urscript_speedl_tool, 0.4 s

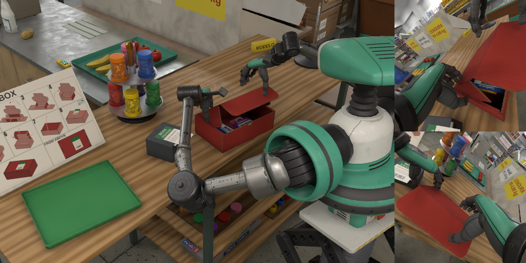R 196 724 1298, -6 100 1, -74 -5 68, 81, tips 15 -1 125, 21 95 126, 4 95 125, -13 95 122, -27 92 108. L 34 802 1258, 20 96 21, -10 24 -97, 50, tips 13 -15 124, 22 -82 126, 4 -79 125, -13 -75 122, -27 -77 110. Base. Camera 1820, 0 58 82, 100 1 0

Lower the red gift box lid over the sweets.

speedl(in_tool([0.118, 0.021, 0.036, 0.12, -0.05, 0.06]), a=5) # right
rq_move(41) # right
set_thumb([0.000, 0.000, 0.000]) # right
set_index([0.000, 0.000, 0.000]) # right
set_middle([0.000, 0.000, 0.000]) # right
set_ring([0.000, 0.000, 0.000]) # right
set_little([0.000, 0.000, 0.000]) # right
speedl(in_tool([-0.001, 0.000, 0.000, 0.00, 0.00, 0.00]), a=5) # left
rq_move(124) # left
set_thumb([0.000, 0.000, 0.000]) # left
set_index([-0.001, 0.002, 0.000]) # left
set_middle([0.000, 0.000, 0.000]) # left
set_ring([0.000, 0.000, 0.000]) # left
set_little([0.000, 0.000, 0.000]) # left
set_base([0.000, 0.000, 0.000])
